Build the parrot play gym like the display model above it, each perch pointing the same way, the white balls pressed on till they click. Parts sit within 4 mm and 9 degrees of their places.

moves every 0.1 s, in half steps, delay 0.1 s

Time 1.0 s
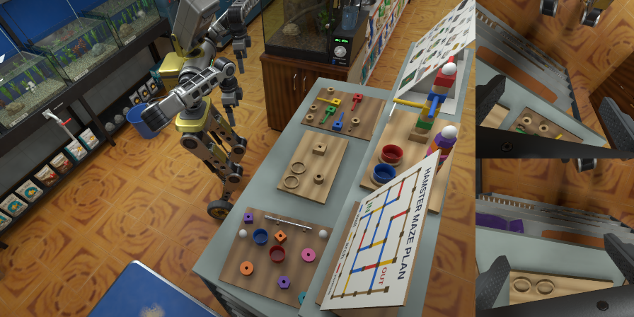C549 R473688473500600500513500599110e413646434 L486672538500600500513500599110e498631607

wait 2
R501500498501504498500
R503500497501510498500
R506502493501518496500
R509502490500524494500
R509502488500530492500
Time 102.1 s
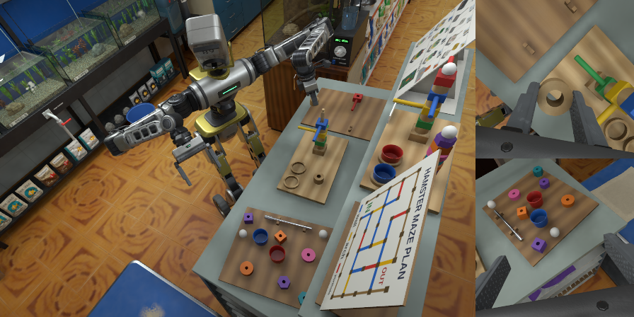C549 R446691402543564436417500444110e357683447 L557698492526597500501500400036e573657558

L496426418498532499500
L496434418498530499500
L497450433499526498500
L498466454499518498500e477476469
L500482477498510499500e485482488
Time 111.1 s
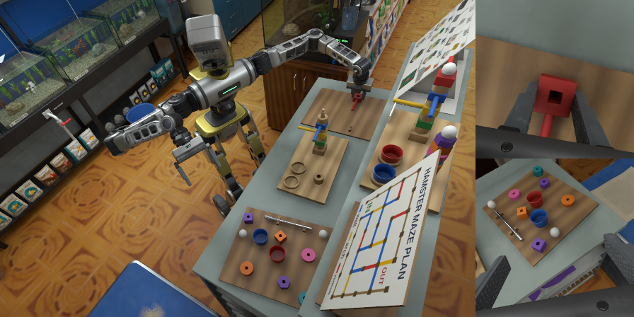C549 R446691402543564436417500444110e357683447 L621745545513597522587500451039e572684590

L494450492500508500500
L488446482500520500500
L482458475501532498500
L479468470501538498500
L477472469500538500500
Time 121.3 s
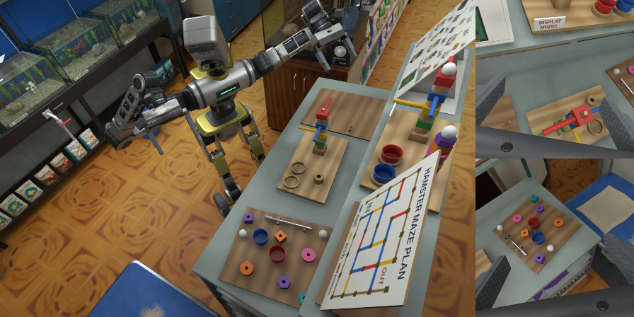C549 R434651403537564433412500452110e365669443 L575651479536564432412500452110e575661568

R498500499500502500500 B500500439
L498500499 B500500434
B500500429
B500500424
R498500501 B500500421
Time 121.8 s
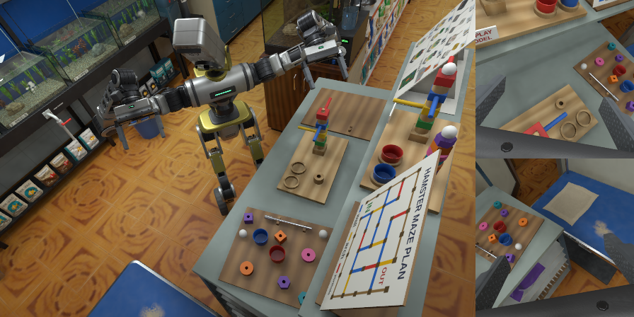C549 R403651410520564426403500474110e346669465 L558651452520564426403500474110e578661539

L498498499 B500500419
B500500418
L500500500 B500500418
B500500418
B500500420
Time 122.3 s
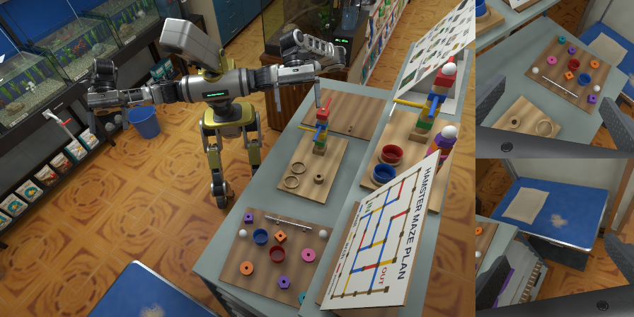C549 R367651431496564423400500504110e328669500 L526651424497564423400500504110e573660501

B500500423
B500500426
B500500431
B500500436
R501500498 B500500443
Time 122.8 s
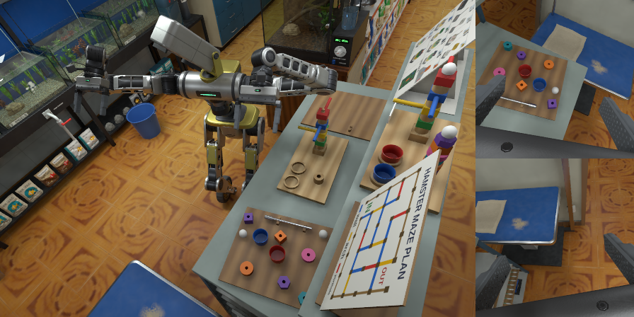C549 R340651460475564427405500532110e323669537 L491651407475564427405500532110e557660468

B500500450
L502500501 B500500457
B500500465
B500500474
R502500499 B500500483
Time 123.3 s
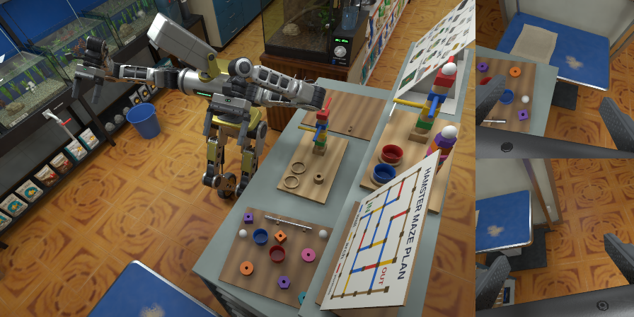C549 R328651481462564433413500549110e325669560 L467651403463564433413500549110e543661450

R503500497 L504500499 B500500492
B505500498
B515500500
B529500500
B542500500
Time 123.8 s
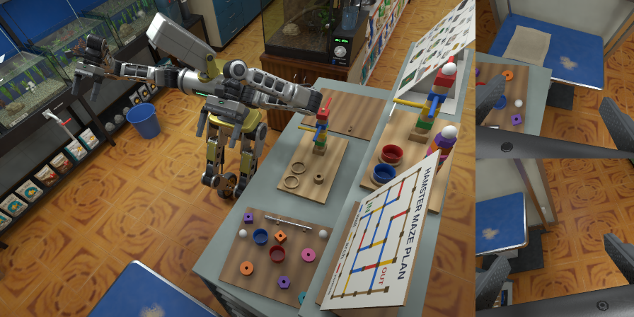C549 R325650483460564434414500552110e324669561 L463651400460564434414500551110e539661445

B552500500
B559500500
B562500500
B562500499
B558500499
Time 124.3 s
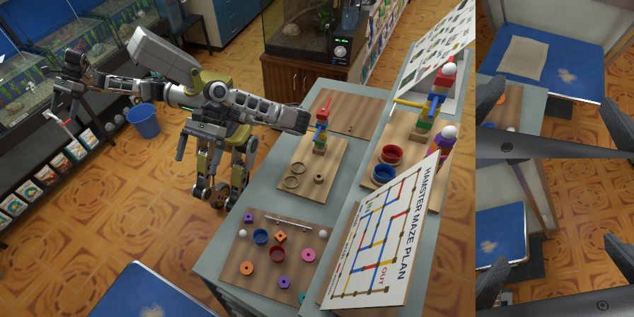C549 R311651458460564434414500552110e310669537 L448651376460564434414500551110e525661422

B552500500
B542500500
B530500500
B517500500
B505500501
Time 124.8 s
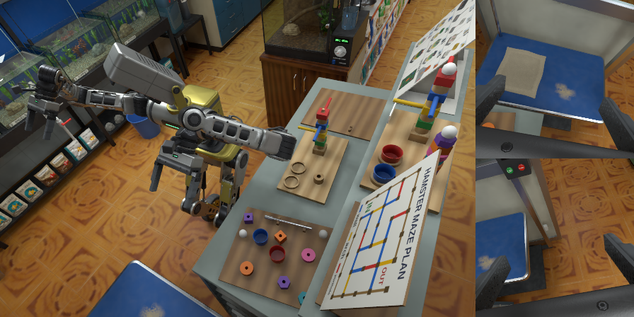C549 R297651436460564435415500552110e297669515 L434651353460564434414500551110e512661399

B499500505
B499500511
L500500500 B500500518
R499502498 B500500524
R501500498500498500500 B500500530
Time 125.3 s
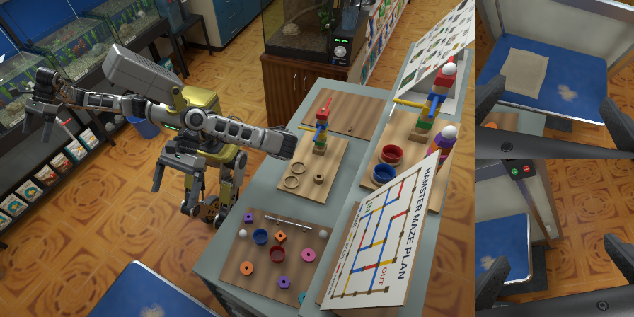C549 R298651431462564433413500549110e295669511 L438651353462564433413500549110e514661401

B501500536
B501500542
L502500499 B500500547
L504500501500498500500 B500500553
R502500501 B500500558
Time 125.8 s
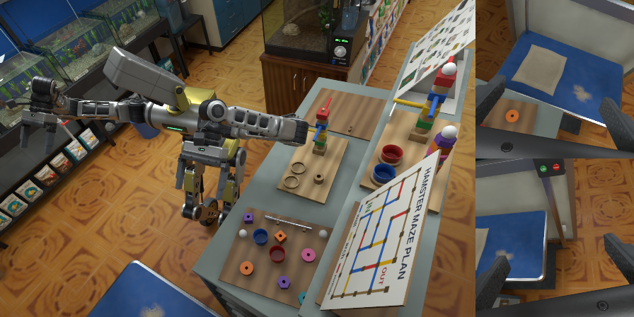C549 R308651414473564428407500536110e294669492 L457651357472564428407500536110e525661415

B500500562
B500500566
B500500570
B500500574
B500500577
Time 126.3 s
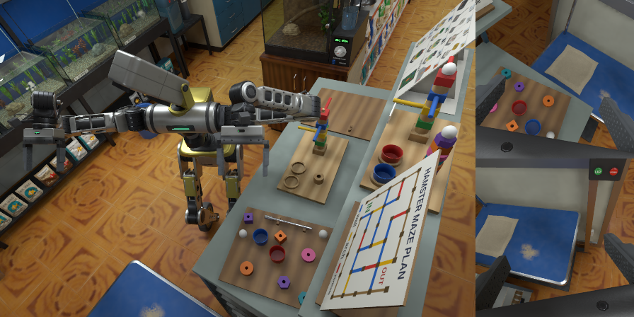C549 R329651389490564424401500513110e296669462 L488651369491564424401500512110e540661441

B500500579
B500500581
B500500584
B500500585
B500500586
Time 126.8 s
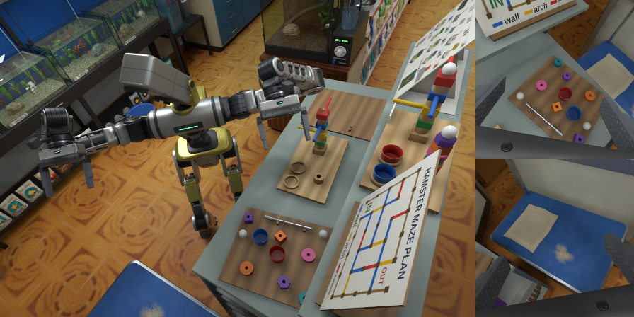C549 R363651366513564425402500483110e310669426 L520651394514564424402500482110e549661479

R500500500 B500500586
B500500586
B500500585
B500500584
B500500583
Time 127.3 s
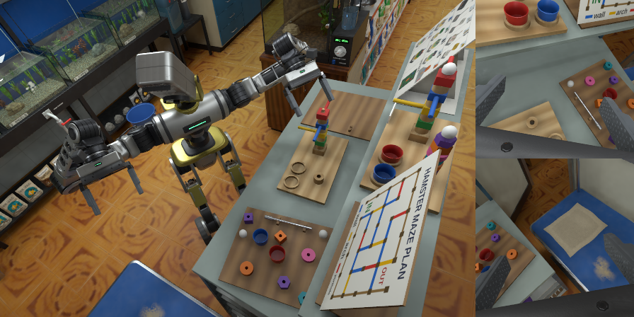C549 R405651353537564433412500452110e336669393 L545651430537564433412500452110e545661519

B500500581
B500500578
B500500575
B500500572
B500500568
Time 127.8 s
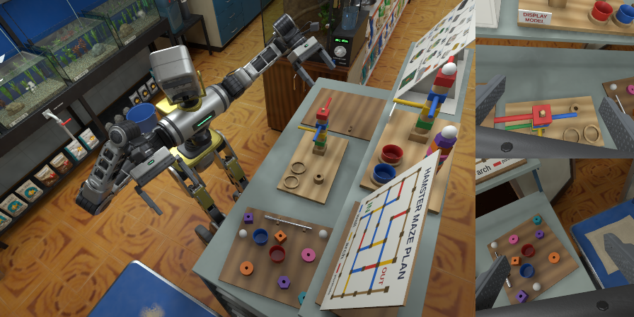C549 R446651354555564447430500428110e368669372 L557651469555564447431500428110e531661554

B500500564
B500500560
B500500555
B500500550
B500500545
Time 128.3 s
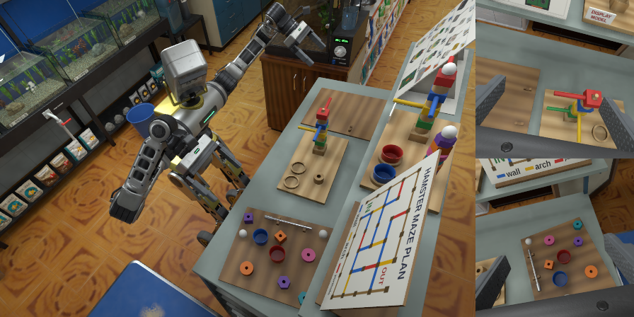C549 R477651364566564461449500414110e397669363 L558651501566564461449500414110e512661578

R498500499 B500500539
L501500498 B500500533
B500500527
B500500521
B500500515
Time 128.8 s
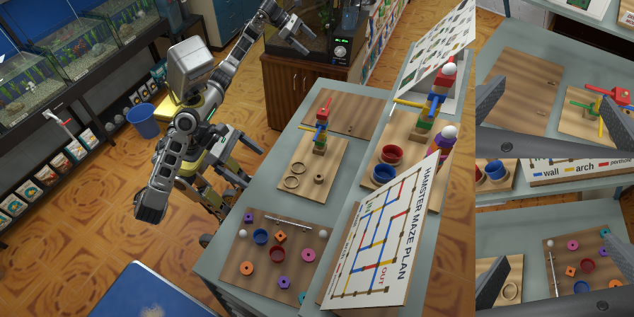C549 R494651372571564471462500408110e415669360 L555651520571564471462500407110e499661590

R499500498 L501500498 B500500508
hold
hold
hold
hold
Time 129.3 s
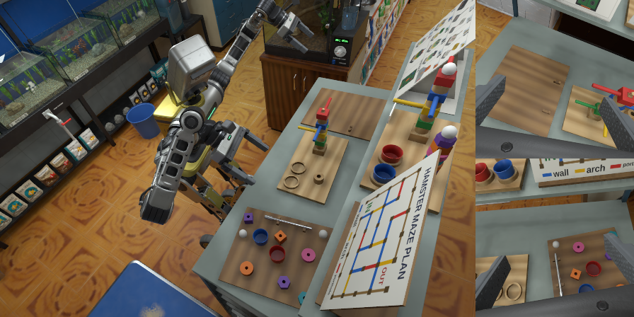C549 R497651374572564473464500407110e419669360 L554651524572564473465500406110e496661592

R506528502504500509493
R512560503508500519481
R517588505509500527500
R521602507512500532488
R522610510516500535500
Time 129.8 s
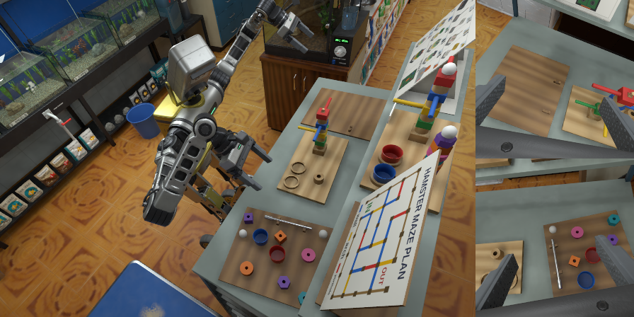C549 R499665375561576476464500407079e420671360 L554651524572564473465500406110e496661592

R521612507515500537488
R519612507513500537500
R521610507514502535488
R520608509514502535500e536516505
R520608509513500537488
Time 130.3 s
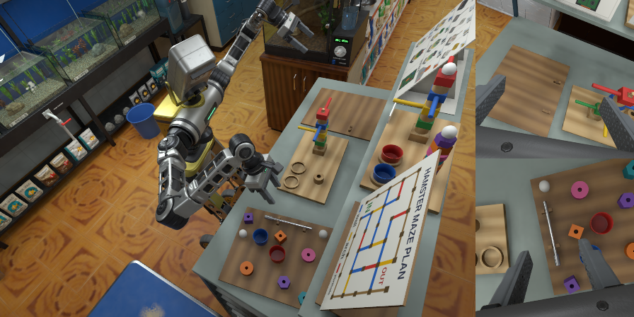C549 R505695377532594488463500407055e428677360 L554651524572564473465500406110e496661592

R518606509514500535500
R519606507514500535489
R519606507514500535500
R518600509514500535494
R514580508511500528500
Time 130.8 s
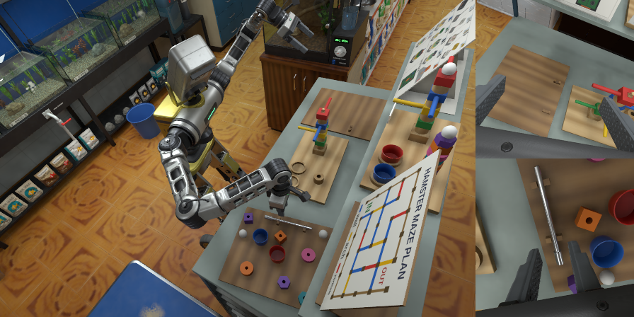C549 R510724379499600500464500407026e441684363 L554651524572564473465500406110e496661592

R509556504508500519500
R506528502
hold
R500500500
hold
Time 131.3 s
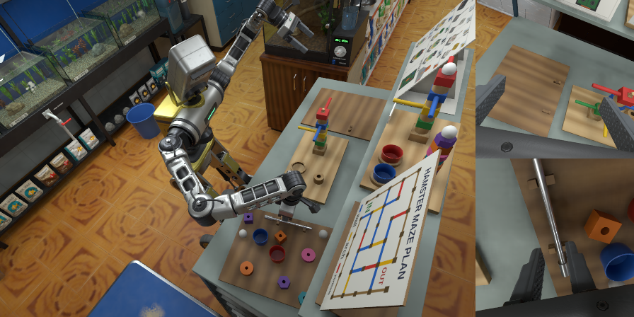C549 R512734380487599505463500407026e448689367 L554651524572564473465500406110e496661592

R500504500
R496520501500502500500
R493542502
R491556502499504502500
R491556502
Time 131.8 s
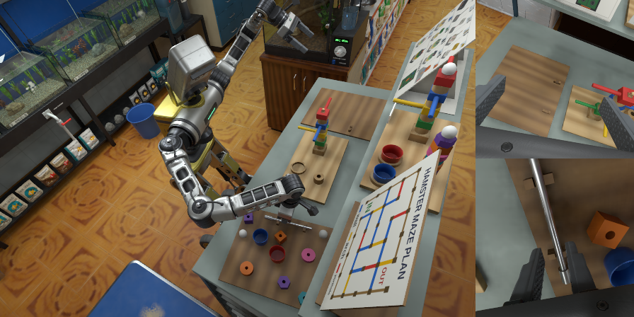C549 R511740381487599505462500407026e447691366 L554651524572564473465500406110e496661592

R494546500
R496532499
R498516499
hold
hold
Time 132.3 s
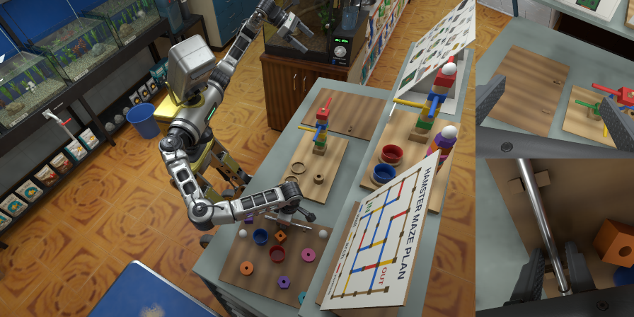C549 R510748381487599505461500408026e446695366 L554651524572564473465500406110e496661592

R499504502500500500474
hold
hold
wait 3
R501480498
R502456501501500498500
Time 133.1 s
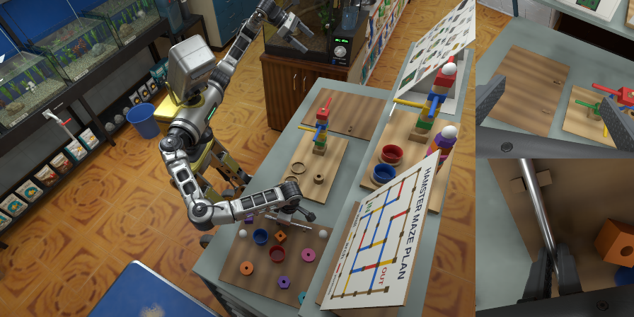C549 R510748381488599505461500408009e446695366 L554651524572564473465500406110e496661592

R510438511501496488500
R516440525502490478500
R523454531501488471500
R524466533500486467500
R526474536501484465500
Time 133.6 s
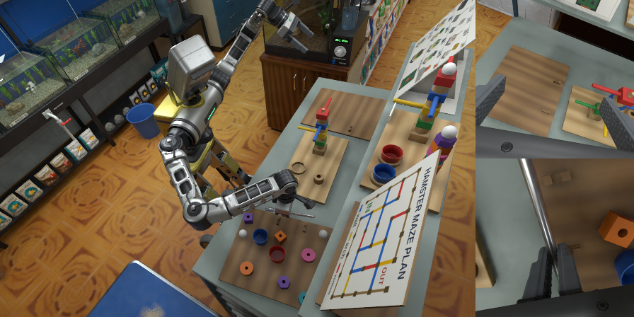C549 R513736385501600505467506406009e443691364 L554651524572564473465500406110e496661592

R525474538503484466500
R525474538503484466500
R525472538503484464500
R525474538501484465500
R525472538501484465500e483500495
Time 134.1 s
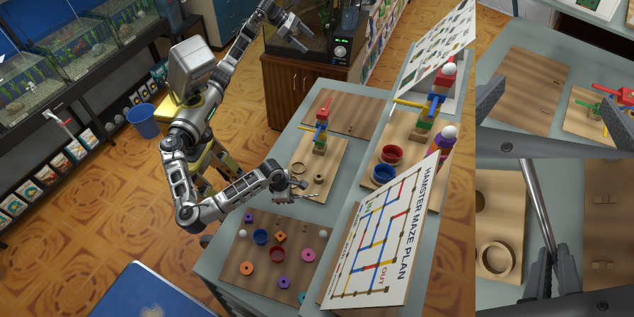C549 R520729395532594509485515402009e437692362 L554651524572564473465500406110e496661592

R525472538503486466500e483502495
R523472537503486466500e483504495
R523472537503484466500
R523470537503484466500
R521474537501484465500
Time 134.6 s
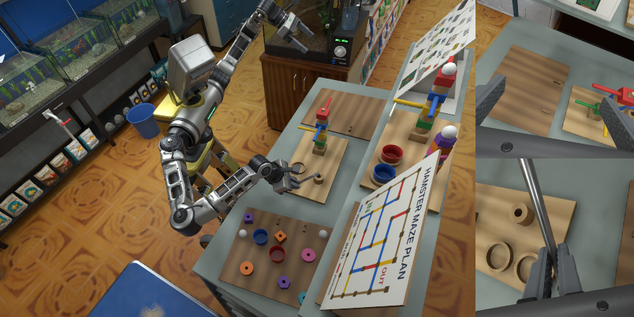C549 R527721405559579517505518402009e433693361 L554651524572564473465500406110e496661592

R521478539501484463500
R521482539503484464500
R521486539503484466500
R521490537501486465500
R521494539503486466500
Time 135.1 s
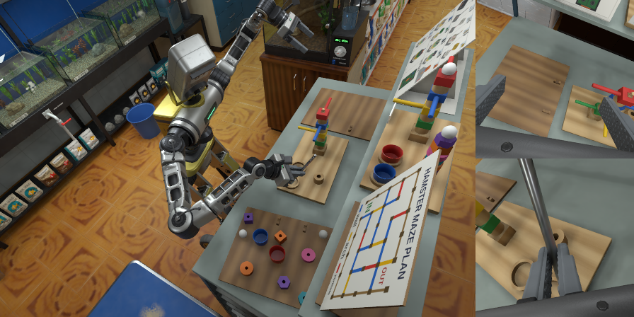C549 R533716415578556529525515404009e430697361 L554651524572564473465500406110e496660592

R519498538503484466500
R519500538503484466500
R517504538503486466500
R515508537503486466500
R513510530501488471500
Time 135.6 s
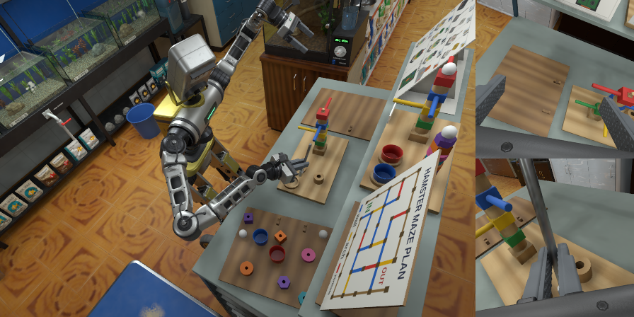C549 R538715426587529541541506409009e431707363 L554651524572564473465500406110e496660592

R509508521501492480500
R505506512501496490500
R501502502
hold
R500500500500500500500
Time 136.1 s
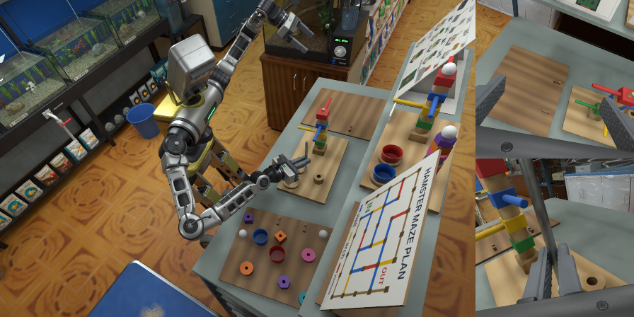C549 R540717431587514547547500412009e431714366 L554651524572564473465500406110e496660592

R502500499
R516502494
R530502487
R541502484501498498500
R544504482
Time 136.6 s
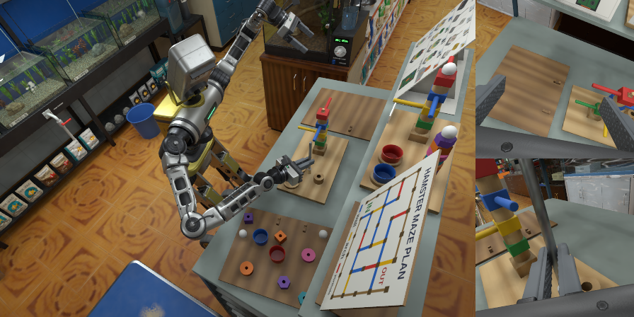C549 R544718429587514547548500412009e434713366 L554651524572564473465500406110e496660592

R539504483
R533502486
R519500490
hold
hold
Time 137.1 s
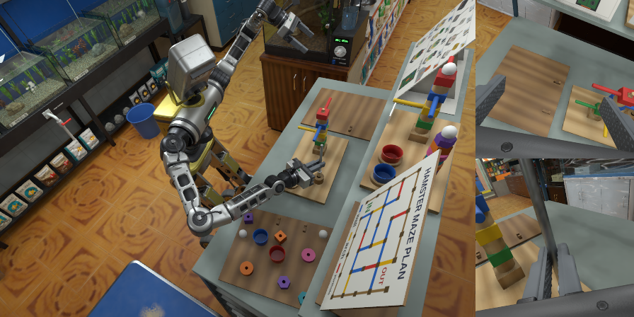C549 R553719426587513548548500412009e441706366 L554651524572564473465500406110e496660592

hold
R498504499
R498506499502500501500
R498510501
R500512500
R500514500
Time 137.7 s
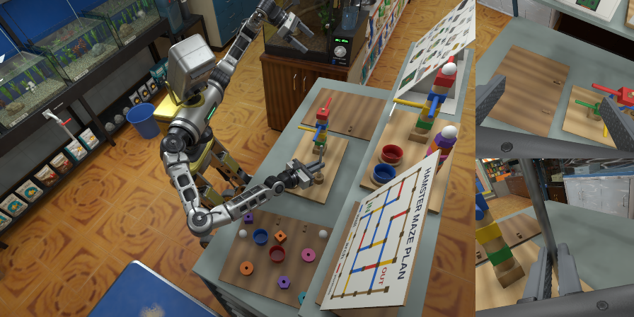C549 R552720426587513548548500412009e440707366 L554651524572564473465500406110e496660592

R500512500
R500506500
hold
hold
hold
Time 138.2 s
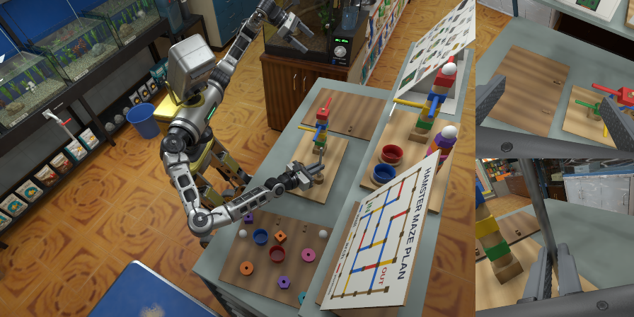C549 R552722425587513548548500412009e440709367 L554651524572564473465500406110e496660592

R500510500
R500522500
R500528500
R500524500
R499516502
hold
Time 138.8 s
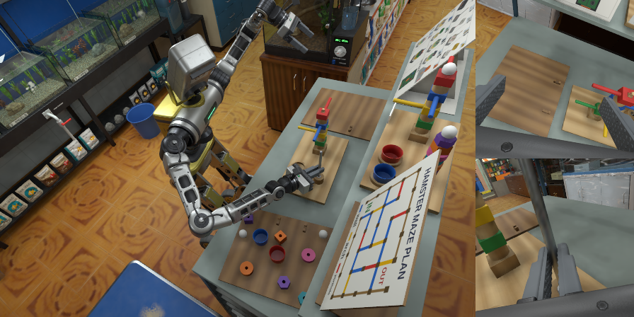C549 R552727425587513548548500412009e440712368 L554651524572564473465500406110e496660592

hold
R500504500
R500502500499500502517
hold
hold
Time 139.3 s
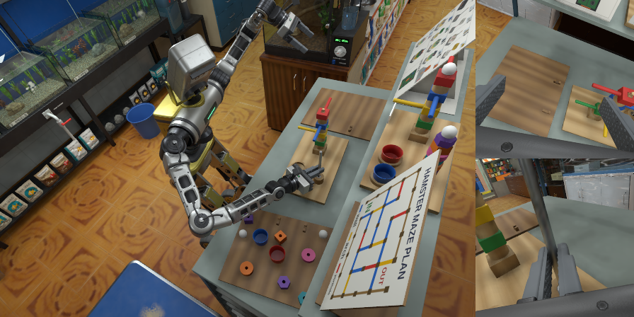C549 R552727425587513548548500412021e440712368 L554651524572564473465500406110e496660592

R500498500
R496498499
R478496488
R457494476
R436494461499504504500
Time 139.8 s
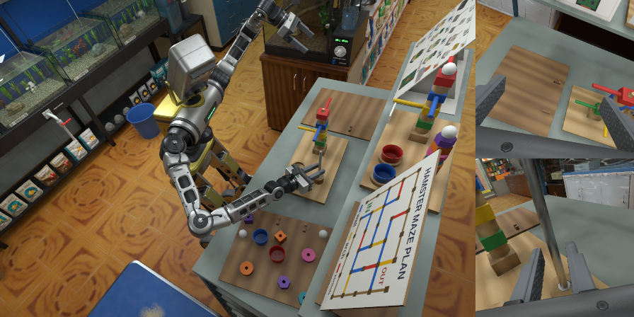C549 R550727425587514548548500412026e438711367 L554651524572564473465500406110e496660592

R424498449498508508507
R419504440496512515500e412460473
R418508433496516522507e411448477
R417510429495520526500e411442485
R417512429493520525507
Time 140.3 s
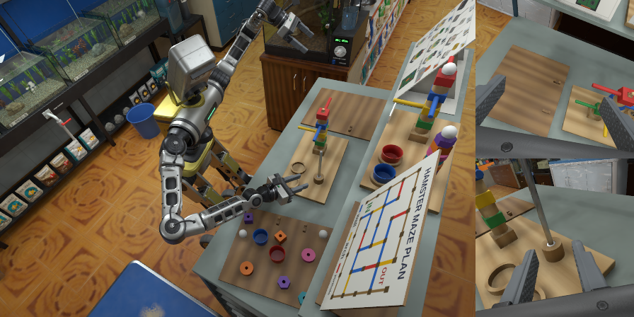C549 R531727410589524539540503408040e416703360 L554651524572564473465500406110e496661592

R415512428493520525500
R415514428495520526507
R415512428495518526500
R415512430493518525507
R415512430493520525500
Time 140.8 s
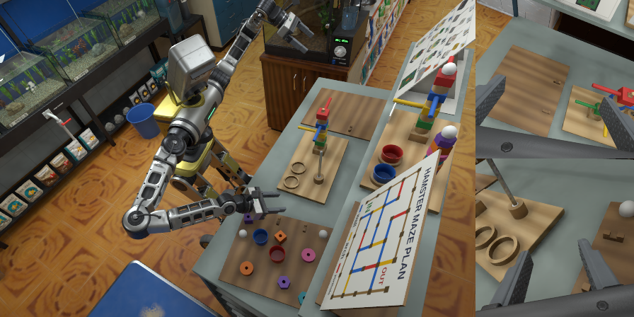C549 R508730391586546521521505402054e393688361 L554651524572564473465500406110e496661592

R415512428493520525507e429464533
R415510428493520525500
R418510433495518526504
R433508447497514520500
R454506461496510514500
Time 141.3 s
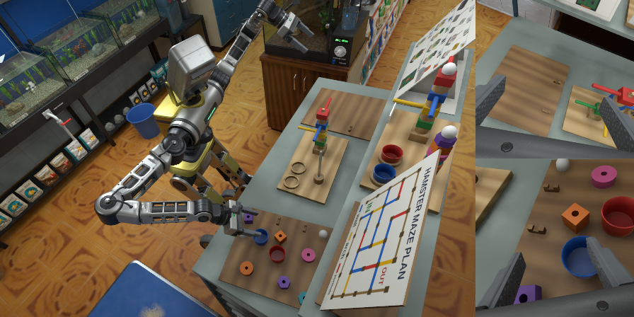C549 R485733372575566503502502400072e374678370 L554651524572564473465500406110e496661592

R476504479
R494502492499502502500
hold
hold
R513512499
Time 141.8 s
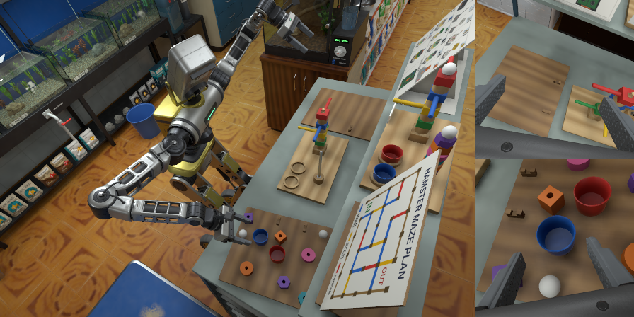C549 R479734367571570499497501400072e370675373 L554651524572564473465500406110e496661592

R525524498
R534532496499500502500
R536534497
R532530498
R526522496498500499500
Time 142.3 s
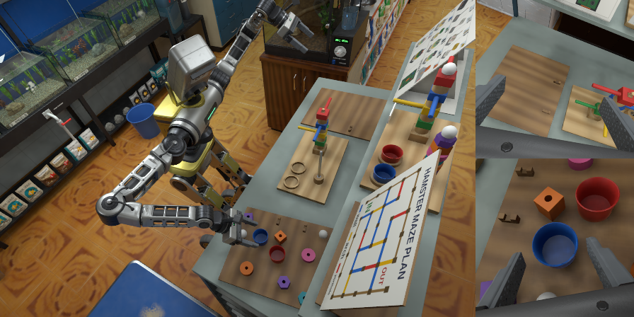C549 R485740366570571499498500400072e378679368 L554651524572564473465500406110e496661592

R515512498
hold
hold
R498500499500500500497
R500500500500500500496
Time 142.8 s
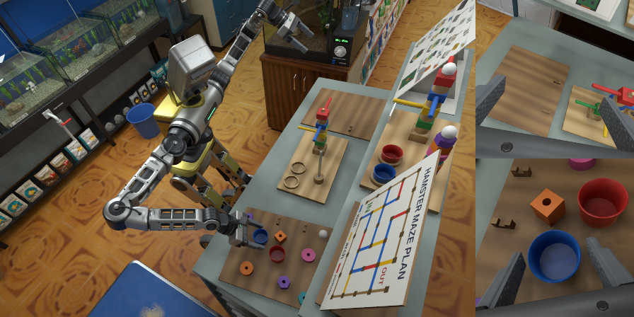C549 R489743366571571498498500400072e381682366 L554651524572564473465500406110e496661592

R500500500500500500497
hold
R500500500500500500497
hold
R500500500500500500497
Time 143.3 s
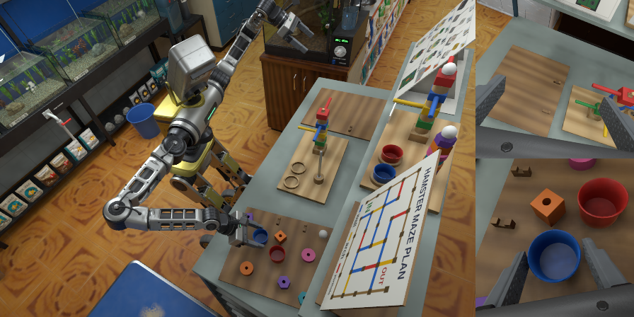C549 R489743366571571498498500400063e381682366 L554651524572564473465500406110e496661592

hold
R500500500500500500497
hold
R500500500500500500497
hold
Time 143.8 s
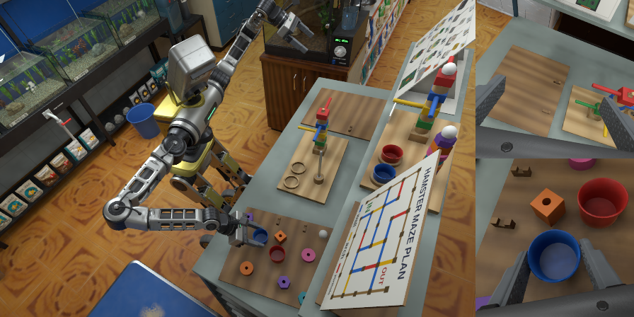C549 R489743366571571498498500400057e381682366 L554651524572564473465500406110e496661592

R500500500500500500497
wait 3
R501478502
R506458510500496500500
R518458534500488500500
R534472559500480500500
